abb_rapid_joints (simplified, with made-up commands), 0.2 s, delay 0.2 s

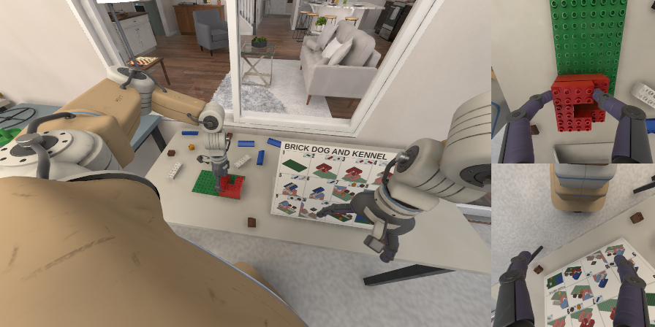R joints 115 -3 -106 95 -71 22 99, 344 -39 243, 0 0 -100, 0 100 0, 126, tips 0 -74 146, 0 74 147. L joints 86 61 -111 109 -66 -11 -13, 316 396 70, 0 0 -100, 86 52 0, 57, tips 0 37 145, 0 -37 146. Torso joints 493. Base. Head 42 48. Camera 81 55 641, 49 44 -75, 67 -74 0
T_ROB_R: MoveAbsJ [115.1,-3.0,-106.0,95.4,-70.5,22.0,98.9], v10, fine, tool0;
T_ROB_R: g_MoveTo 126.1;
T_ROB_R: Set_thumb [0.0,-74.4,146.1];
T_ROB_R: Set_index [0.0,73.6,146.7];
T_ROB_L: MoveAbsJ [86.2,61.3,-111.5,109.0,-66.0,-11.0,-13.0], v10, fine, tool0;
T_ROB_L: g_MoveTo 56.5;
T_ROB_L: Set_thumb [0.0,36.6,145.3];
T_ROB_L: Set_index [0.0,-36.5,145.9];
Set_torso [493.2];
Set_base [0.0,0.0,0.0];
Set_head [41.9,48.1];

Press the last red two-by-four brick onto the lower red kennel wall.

T_ROB_R: MoveAbsJ [115.1,-3.0,-106.0,95.3,-70.5,22.0,98.9], v10, fine, tool0;
T_ROB_L: MoveAbsJ [85.3,61.0,-111.6,108.5,-65.2,-11.5,-13.3], v20, fine, tool0;
T_ROB_L: g_MoveTo 41.6;
T_ROB_L: Set_thumb [0.0,3.6,134.7];
T_ROB_L: Set_index [0.0,10.5,127.0];
Set_head [41.8,48.1];
